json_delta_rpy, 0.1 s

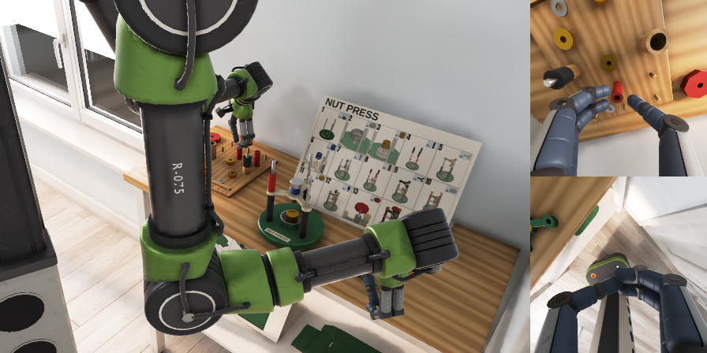R 422 -255 120, 0 0 -100, -28 -96 0, 0, tips 0 -4 128, 12 4 130, -12 5 130. L 543 466 70, 0 0 -100, 0 100 0, 24, tips 0 21 145, 12 -20 146, -12 -20 147. Base. Camera -88 -629 770, 47 70 -55, 85 -52 7

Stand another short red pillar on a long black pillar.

{"left": {"position": {"x": 0.1, "y": -0.4, "z": -4.7}}}
